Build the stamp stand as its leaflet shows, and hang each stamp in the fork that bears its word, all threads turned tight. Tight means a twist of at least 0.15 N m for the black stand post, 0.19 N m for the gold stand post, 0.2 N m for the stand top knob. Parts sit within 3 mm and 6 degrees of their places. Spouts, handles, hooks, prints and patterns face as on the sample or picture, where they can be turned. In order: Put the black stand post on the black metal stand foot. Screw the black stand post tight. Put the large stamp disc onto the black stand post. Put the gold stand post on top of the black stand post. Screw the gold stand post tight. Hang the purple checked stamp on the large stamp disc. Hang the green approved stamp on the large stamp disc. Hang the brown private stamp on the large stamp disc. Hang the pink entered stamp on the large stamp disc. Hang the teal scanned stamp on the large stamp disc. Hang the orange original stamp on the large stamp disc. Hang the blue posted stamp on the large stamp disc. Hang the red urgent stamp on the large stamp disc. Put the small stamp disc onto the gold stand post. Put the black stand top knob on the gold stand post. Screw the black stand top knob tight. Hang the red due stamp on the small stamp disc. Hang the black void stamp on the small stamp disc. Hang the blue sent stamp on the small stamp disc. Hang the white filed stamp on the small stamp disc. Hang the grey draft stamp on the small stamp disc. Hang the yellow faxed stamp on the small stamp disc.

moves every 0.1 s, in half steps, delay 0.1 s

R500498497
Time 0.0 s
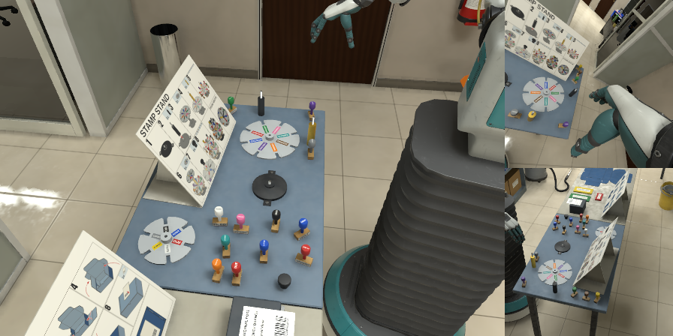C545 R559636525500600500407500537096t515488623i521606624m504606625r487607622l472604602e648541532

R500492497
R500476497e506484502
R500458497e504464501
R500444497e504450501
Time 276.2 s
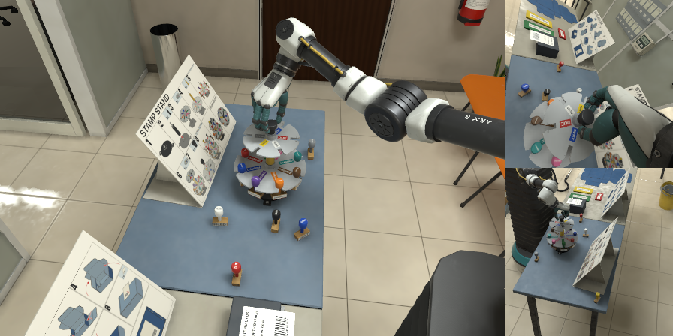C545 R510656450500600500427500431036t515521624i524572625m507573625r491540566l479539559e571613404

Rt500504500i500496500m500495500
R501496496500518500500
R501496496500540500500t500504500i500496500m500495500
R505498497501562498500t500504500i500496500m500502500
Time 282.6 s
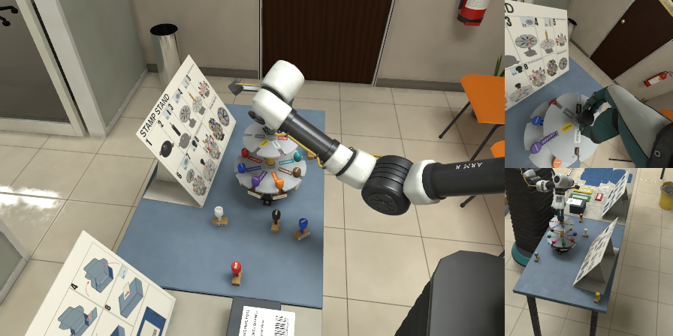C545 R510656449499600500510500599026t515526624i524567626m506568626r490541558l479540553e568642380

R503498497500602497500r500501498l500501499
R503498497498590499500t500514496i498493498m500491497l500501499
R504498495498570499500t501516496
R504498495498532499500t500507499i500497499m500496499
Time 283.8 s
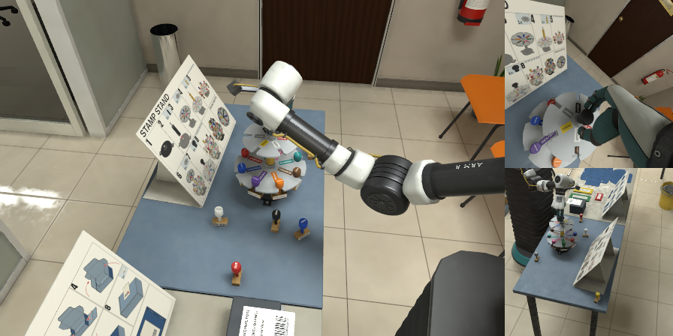C545 R510656449500600500495500600038t515520624i523574626m506573625r491540561l479539556e567641379

R503494497500394500500r500500502l500500502
R501494498500394500500r500500502
R501496498499394502500l500500502
R501496498499394502500r500500502
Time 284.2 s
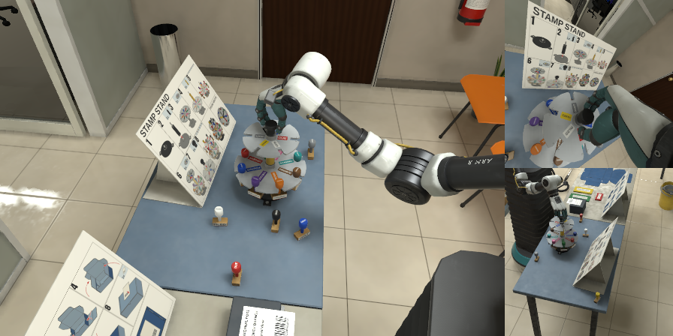C545 R510656449501600500429501570037t515520624i523573626m506573625r491540565l479539558e583644389

R501496498499394502500
R503494500499394502500
R503494500499394502500
R502494501499398502500
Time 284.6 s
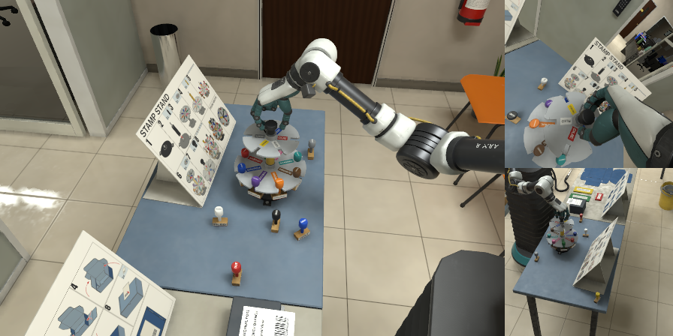C545 R511656449501600501400501506037t515520624i523573626m506573625r491540566l478539559e591637400

R500496500499406502500
R500496497499416502500
R500494497500428500500
R503494497500444500500
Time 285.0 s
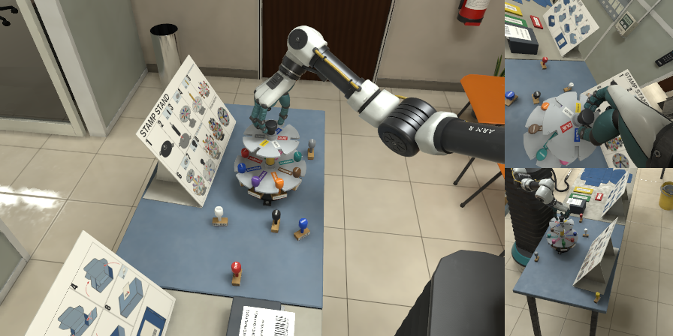C545 R510657450500600500416500446037t515520624i523573626m506573625r491540566l478539559e580624404

R502494494500468500500
hold
hold
hold
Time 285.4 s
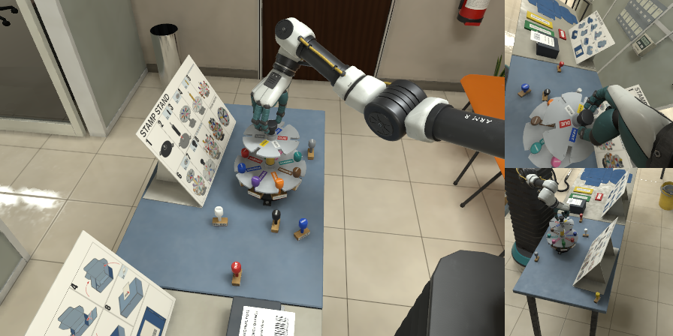C545 R510656450500600499428500431037t515520624i523573626m506573625r491540566l478539559e570613404

hold
hold
R501496496502520501500t500505500i500494500m500496500
R504496495502542501500
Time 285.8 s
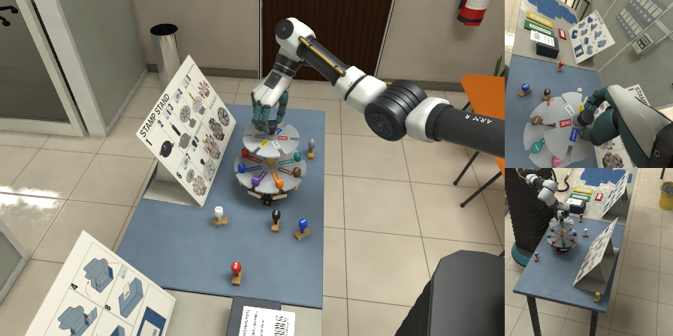C545 R510656450500600499427500432037t515521624i523573626m506573625r491540566l478539559e570613404

R507498495501564498500t500505500i500494500m500496500
R505496497500574500500t500504500i500499499m500496500
R504496495500586500500t501511497i499492498m500495498r499500499l500500499
R501496496500596500500t502522493i498487496m500489496r499500497l501500497
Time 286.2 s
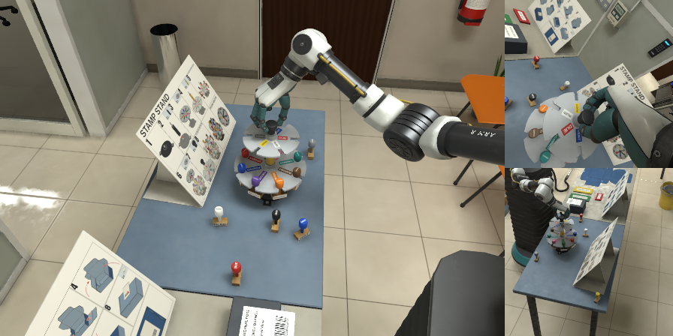C545 R511656449500600500405501469028t515526624i524569626m506570626r491540566l478539559e583627404

R500498497500604500500t504529489i498482495m499484494r500500497
R500496497500606500500m499484494r500500497l501501497
R501496496502608501500t504529489i497482495m499483494r500500497
R500496497502608501500t503528489m500484494r500500497l500500498
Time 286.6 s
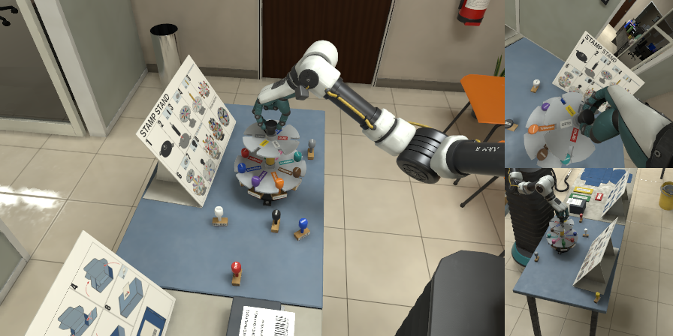C545 R510656449501600500408501538024t515528624i525567625m506569625r490540562l479540556e591639398

R501496498500606500500t503526491i497484495m500486495r500500497l500500498
R501498498500608500500t502522493i498486496m500488496l500501498
R501498498501608498500t502518495i498489497m500490497r500501497l500501498
R503498497501608498500t502514496i498490497m500492497l500501498
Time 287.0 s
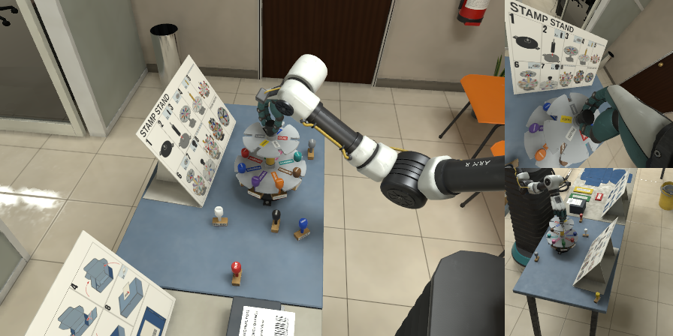C545 R510656449499600499457500590025t515528624i524567626m506569625r490540559l479540553e580645386

R501498498500606497500t501511497i498492498m500493498r500501498l500501498
R503498500500606497500t501510497i498493498m500494498
R503498497500604497500t501512497i498492498m500493498r500501499
R503498497501602498500t502518495i498490497m499491497
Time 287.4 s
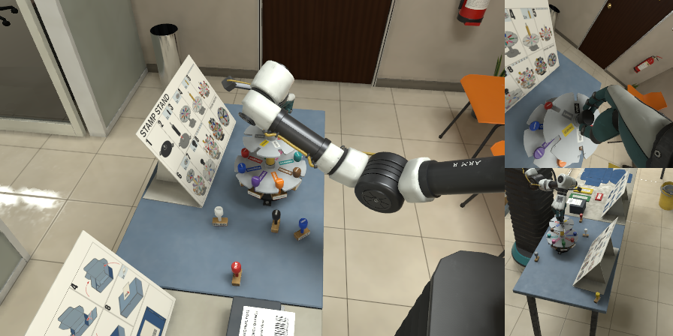C545 R510656449500600499528501596026t515526624i524567626m506568625r490541557l478541551e564638379

R503498497500590500500t502523492i498487496m499488495r499502499
R504496495500572500500t502524492
R504496495500534500500t501511497i499494498m500495498r500501500
R504496495500488500500t500499500i500501500m501501500r501499500
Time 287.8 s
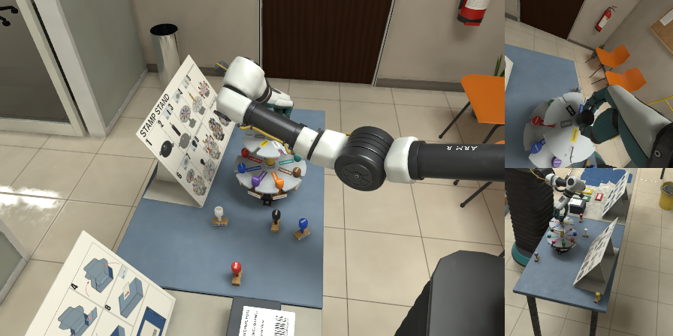C545 R510656449500600500575500567025t515527624i524567625m506568625r490543556l478542551e552623380

R504496495500448500500t500497500i500503500m501503500
R504496495500422500500t499495500i500504500m500504500r500499500
R503498497502406501500m500504500
R501498498502400501500m500502500
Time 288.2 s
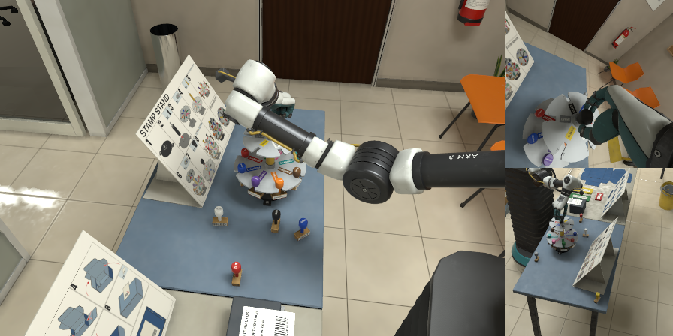C545 R510656449500600500546500589033t516523624i524571625m506572625r490542556l478542551e557631379

R501498498500394500500i500502500r500499502l500499501
R504494498500394500500r500499504l500499504
R503494497500394500500l500499503
R503494497502394501500r500499506l501499505
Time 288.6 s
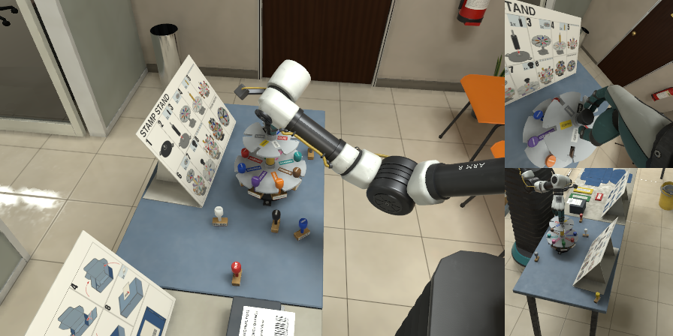C545 R510656449501600500477500597037t515521624i524573625m506573625r490541559l478540553e571643381

R503496497500394500500l500500503
R503496497499392502500i500499500r500500504l500500503
R501496498499394502500r500500502
R501496498499394502500r500500502l501499502
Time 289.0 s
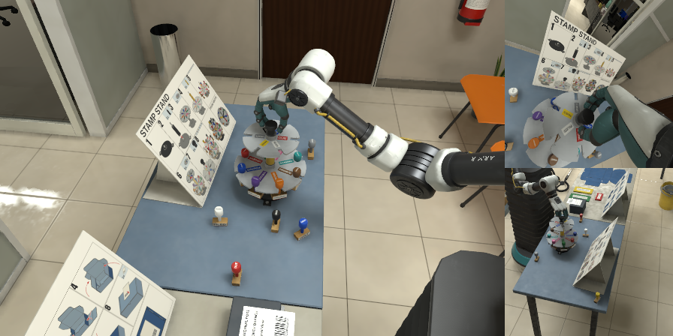C545 R510656449501600500417501556036t515521624i524573625m506573625r490540565l478540558e587644392

R501494498499394502500l501499502
R502494501499396502500
R502494501499398502500
R500496500499406502500
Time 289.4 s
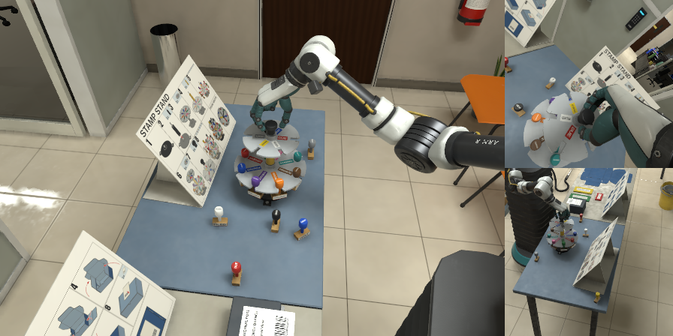C545 R511657449501600501401501488036t515521624i524572625m506573625r490540566l479539560e590634402

R500496497500414500500
R501496496500428500500
R501494496500444500500
R504494495500470500500
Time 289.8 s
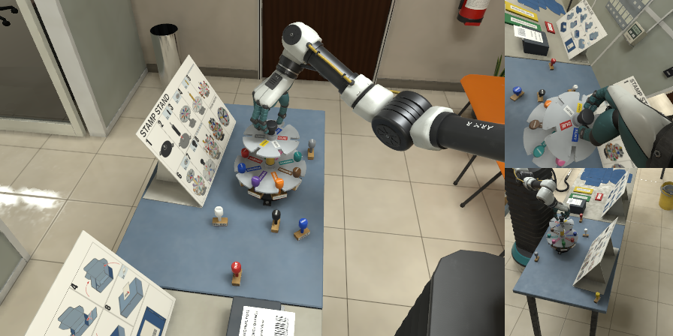C545 R510657450500600500422500438036t515521624i524572625m506573625r490540566l479539560e575620404

R504494495
hold
hold
R501496496502520501500t500501500i500497500m500498500
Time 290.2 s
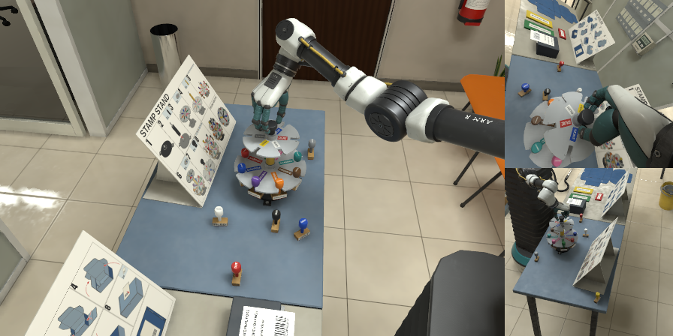C545 R510656450500600500427500431036t515521624i524572625m506573625r490540566l479539560e570613404

R501496496500542500500t500504500i500495500m500496500
R505498494500566500500i500495500m500496500
R504496495500578500500t500503500i500498500m500496500
R505496494500588500500t500503500i499500499m500499500
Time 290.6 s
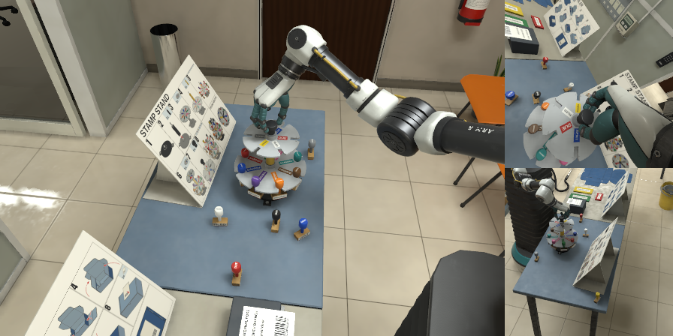C545 R510656449500600500410500457029t515525624i524569626m506570625r490540566l479539560e579623404

R503496497500598500500i499500500m499500500
R501498496500606500500t500506499i499494499m500495499r500500499
R500498494500608500500t501517495i498488497m500489496r500500497l500500498
R500498494500606500500t503528490i498482495m500484494
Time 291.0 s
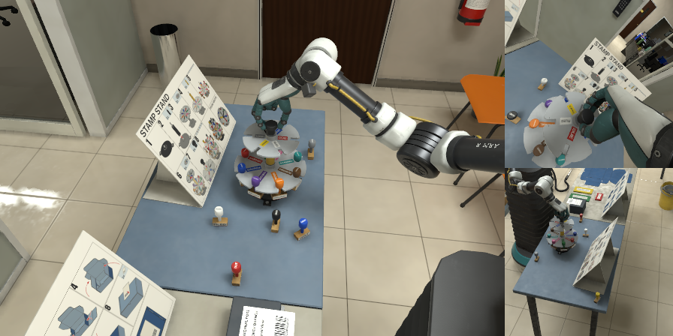C545 R511656449501600500403500523027t515527624i524569626m506570626r490540566l479539560e591637400

R501498496500606500500t504529489m499484494r500500497l501500497
R500496497500606500500t505529489i497482495r500500497
R500496497500608500500i497483495l501501497
R500498497501608498500t505528490r500500497
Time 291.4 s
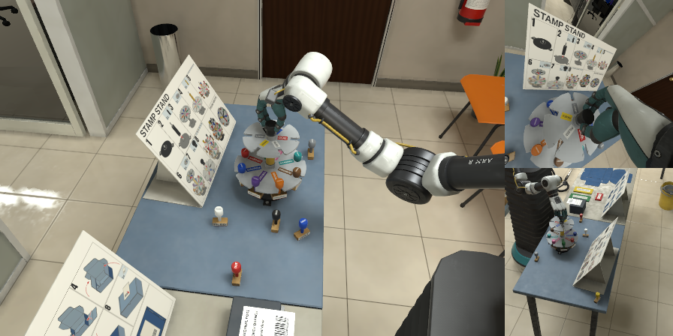C545 R510656449499600499443500582025t514528624i524567626m506568625r491540562l479539556e584645389

R501498498500606497500t504526491i498485495m500487495l500500498
R500498497500606497500t504522492i498486496m500489496r499500497l500500498
R501498498500606497500t503519494i498488497m500491497l500500498
R501498498501604498500t503517495i498490497m500492497r500501498l500501498
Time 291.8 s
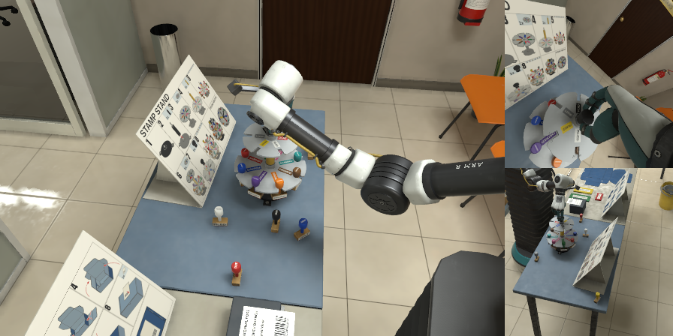C545 R510656449500600499512501599025t515527624i525567625m506568625r490540558l479540553e568641380

R501498498500602500500
R503498497500588500500l500501499
R503496497500568500500r500501499
R503496497501528498500t501508498i499496499m500496499
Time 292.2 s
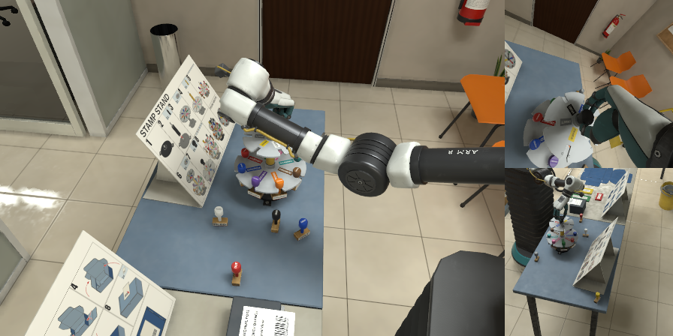C545 R510656449500600500569500572025t515527624i525567625m506568625r491541557l479541552e554626379

R503496497500486500500t500499500i500501500m500501500r500499500l500499500
R503498497500446500500t500498500i500503500m500503500r500499501
R503498497502420501500t500496500i500504500m500505500
R504498495502406501500
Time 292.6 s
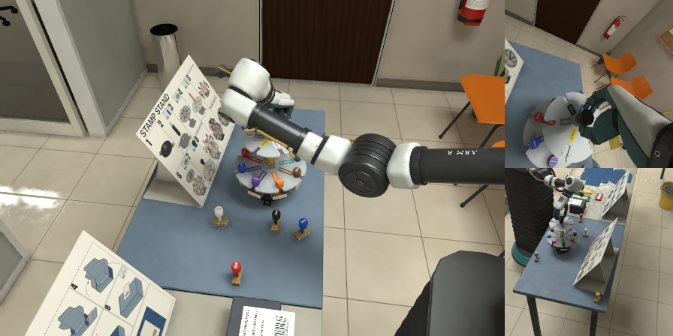C545 R510657449500600499558500581030t515524624i525570625m506570625r491540557l478540552e554627379

R504496495500398500500i500502500m500501500
R503494497500396500500t500498500r500500502l501500503
R501494498500394500500i499501500r499501505
R501496498502392501500r499500505l500501504
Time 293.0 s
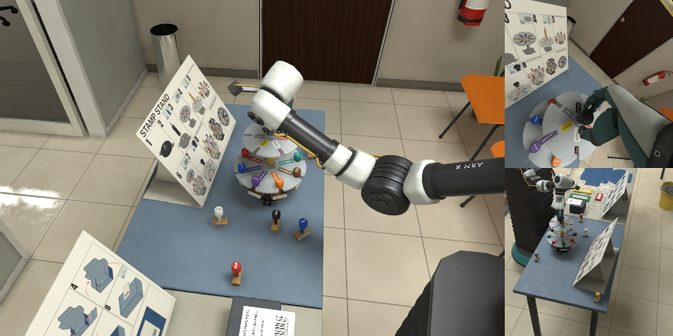C545 R510656449500600499493501600036t515521624i525572625m506572625r491540559l479540553e568641380

R503496497502394501500r500499503l500499504
R503496497500394500500m500501500r500499503l500499504
R503494497500394500500r500500502
R501496498499392502500r500500502
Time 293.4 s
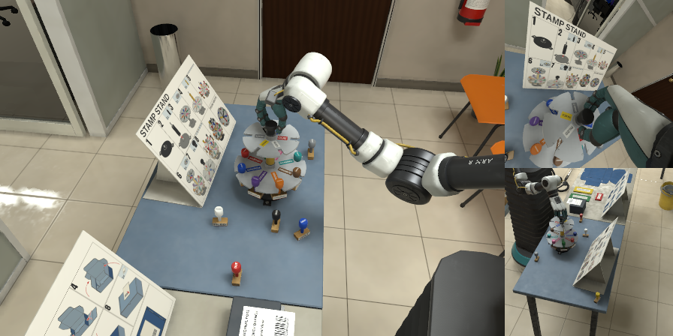C545 R510656449501600500428500570037t515521624i524573625m506573625r490540564l478539558e584645389

R501496498499394502500
R501494498499396502500r500500501
R501494498499394502500
R502496501499398502500
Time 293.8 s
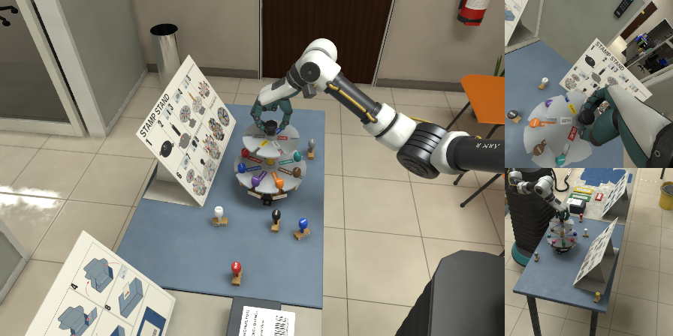C545 R511657449501600501400501504037t515521624i524573625m506573625r490540565l478539559e591637400

R500496500499406502500
R500496500500418500500
R500494497500430500500
R501494496500446500500
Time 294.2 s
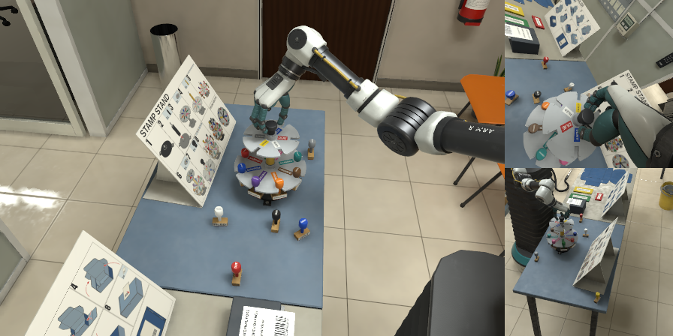C545 R510657450500600500416500445037t515521624i524573625m506573625r490540566l478539559e579623404

R502494494500472500500
hold
hold
R504496495
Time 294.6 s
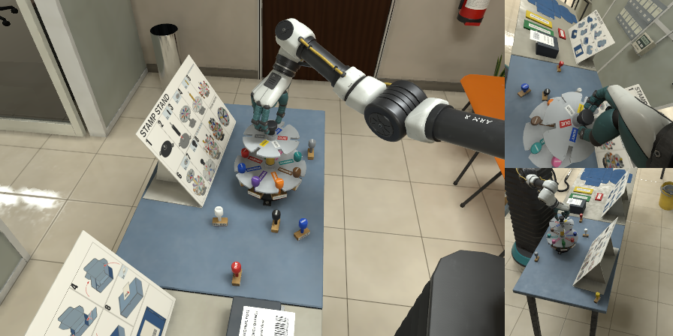C545 R510656450500600499427500431037t515521624i524573625m506573625r490540566l478539559e570613404

hold
hold
R501496496500520500500t500502500i500496500m500497500
R503496497500542500500t500504500i500495500m500495500
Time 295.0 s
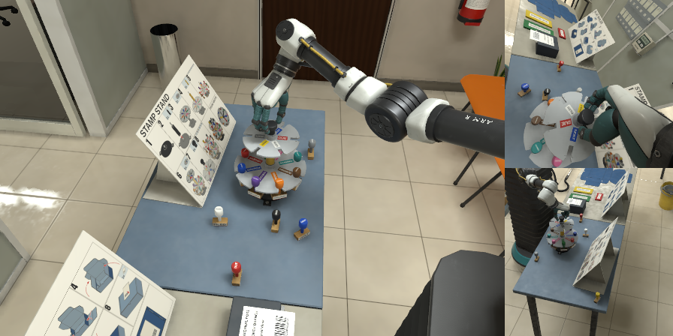C545 R510657450500600500427500432037t515521624i524573625m506573625r490540566l478539559e571613404

R507496495501564498500i500495500m500495500
R505494494502576501500t500503501i500499500m500495500
R502496494500590500500t500503501i500500499m500499500
R503498497500598500500t500504500m500500499
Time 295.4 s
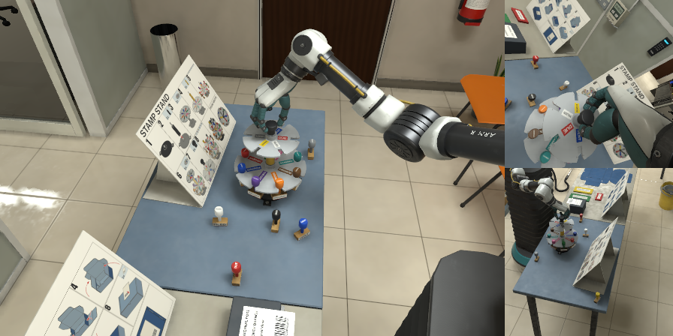C545 R510656449500600500404500470029t515525624i524569626m506570626r490540566l478539559e583627404

R501498496500606500500t501508498i499494499m500494498
R500498494500606503500t502519494i498487498m499487496r500501498l501500498
R500498494500608503500t503528489i498481495m499482493r500500497
R501498496500608500500t504529489i498483495r500500497l501500497
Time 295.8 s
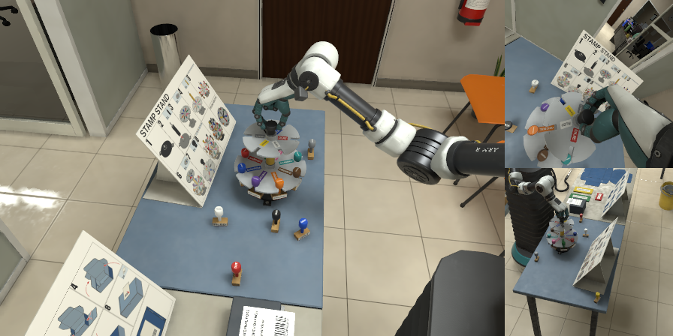C545 R510656449500600500408500540025t515528624i524568625m506568625r490540564l479539558e592639398

R500498497498608499500i498483495m500483494r500500497
R500498497500606497500t503526490i497484495m500484494r500500497l500500498
R500498497500608497500t503524491i497485496m500486495r500500497l500500498
R501498496500608497500t503521493i497488497m499488496r500500497l500501498
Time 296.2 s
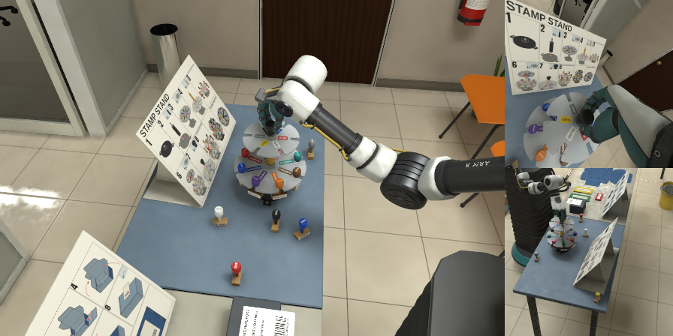C545 R510656449499600500458500591025t515528624i525567625m507568625r490540561l479539555e580645386

R503498497500606497500t502518495i498490498m499490497r500501497l500501498
R503498497498606499500t502516496m500491497l500501498
R503498497498604499500t501514496i499491497m500492497l500501498
R500498497500602500500t501513497i499492498m500493498r499501499
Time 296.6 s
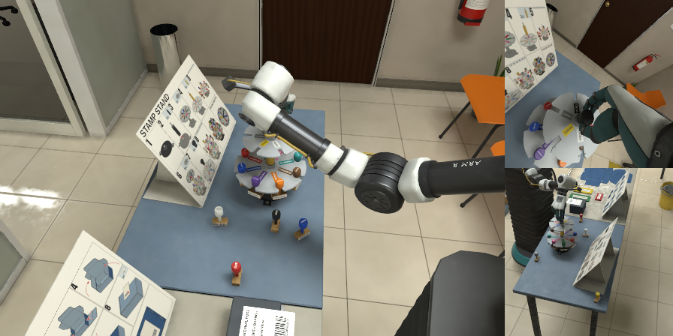C545 R510656449499600500529501596026t515526624i524567626m506568625r490541558l478541552e564638379

R501498496501588498500l500501499
R501498496501568498500t501513497i498493499r500501499
R503498497500528500500t501506499i499497499m500497499
R503498497500486500500t500499500i500500499m500500499r500499501l500499500
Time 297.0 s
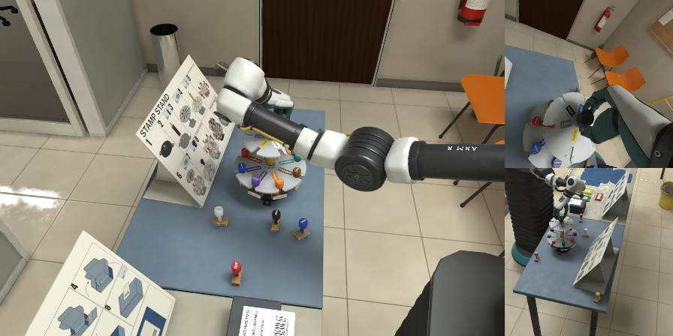C545 R510656449500600500575500566026t515526624i524567626m506568626r490542556l478542551e552623380

R504498495500446500500t500497500i500502500m500502500r500499501
R504498495500420500500t500496500i500504500m500505500
R503496497500404500500t500496500i500504500
R503496497500398500500
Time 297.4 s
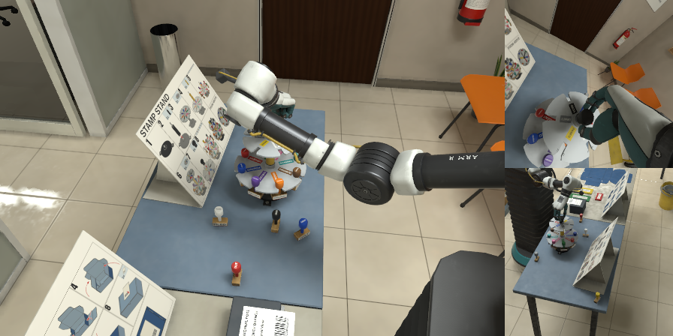C545 R510657449500600500545500589034t515522624i524571625m506571625r490541557l478541551e557631378

R503496497500394500500t500499500r500500502l501499503
R503496497500394500500r500501504
R501494498502394501500i499500500r500500504l501498504
R501494498502394501500l500499505
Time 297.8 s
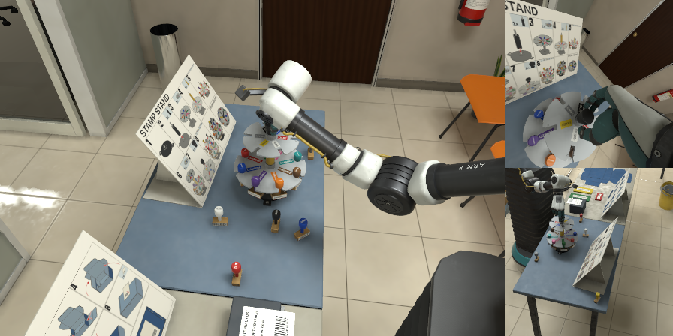C545 R510657449501600500475501597037t515521624i524573625m506573625r490541560l479540554e572643381

R503494497500392500500r500500502
R503496497499392502500r500500502l500501503
R501496498499394502500r500500502
R503496500499394502500r500500502l501500501
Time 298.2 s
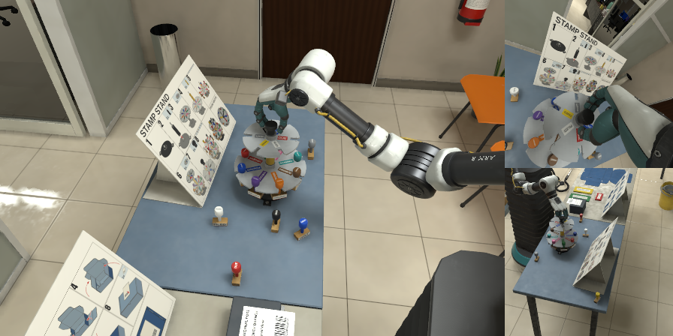C545 R510657449501600500416500555037t515521624i524573625m506573625r490541563l478539559e587643392

R503494500499396502500r500500502
R503494500499394502500
R500494500499400502500
R500494500500408500500
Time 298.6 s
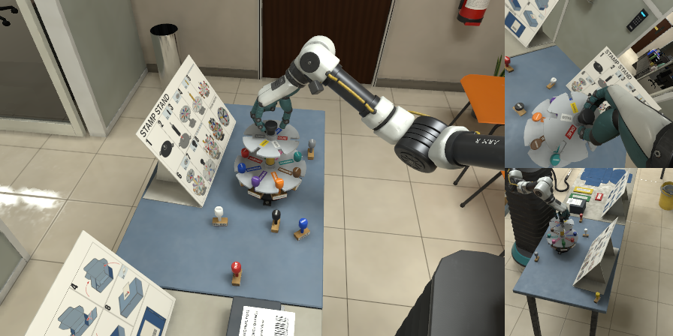C545 R511657449500600500401501486037t515521624i524573625m506573625r490541565l479539560e590634402

R500496497500418500500
R500496497500430500500
R503494497500446500500
R502494494500470500500
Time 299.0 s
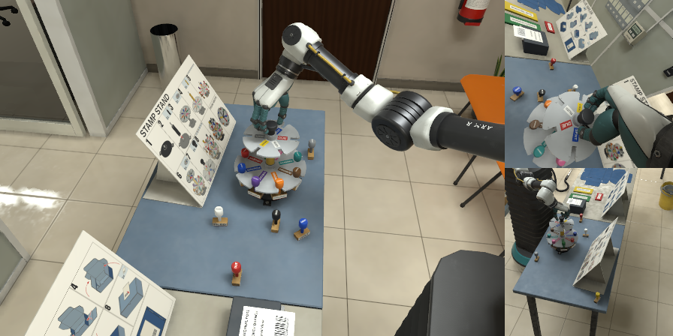C545 R510657450500600500422500438037t515521624i524573625m506573625r490541565l479539560e575620404

R504496495500488500500
R504496495
hold
hold
